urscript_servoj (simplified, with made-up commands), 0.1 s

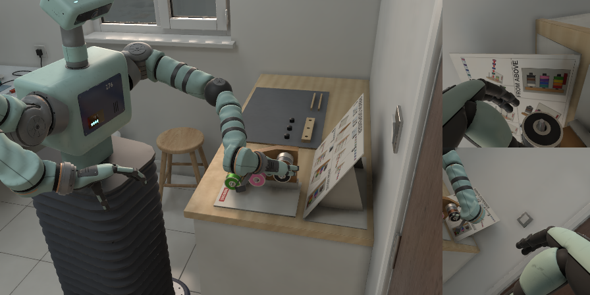R joints 9 137 -30 127 -113 -39 -121, 398 -304 339, 35 36 -87, 61 61 50, 81, tips 13 -10 103, 18 89 104, 3 90 105. L joints 80 21 -84 63 77 -132 104, 590 169 153, -13 77 -62, -97 -22 -7, 65, tips 12 0 105, 18 -78 106, 3 -78 105. Torso joints 291. Base. Camera 936 -853 875, -41 76 -51, 89 45 -5
right: servoj([0.1492, 2.3964, -0.5160, 2.2141, -1.9678, -0.6793, -2.1194])
right: rq_move(0)
right: set_thumb([0.013, -0.010, 0.103])
right: set_index([0.018, 0.089, 0.104])
right: set_middle([0.003, 0.090, 0.105])
left: servoj([1.4038, 0.3584, -1.4687, 1.0944, 1.3392, -2.2968, 1.8206])
left: rq_move(48)
left: set_thumb([0.012, 0.000, 0.105])
left: set_index([0.018, -0.078, 0.106])
left: set_middle([0.003, -0.078, 0.105])
set_torso([0.291])
set_base([0.000, 0.000, 0.0000])

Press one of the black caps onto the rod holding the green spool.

right: servoj([0.1511, 2.3981, -0.5123, 2.2189, -1.9656, -0.6727, -2.1228])
left: servoj([1.4125, 0.4536, -1.4256, 1.2288, 1.3932, -2.3653, 1.8907])
left: rq_move(47)
left: set_thumb([0.012, 0.000, 0.104])
left: set_index([0.018, -0.079, 0.106])
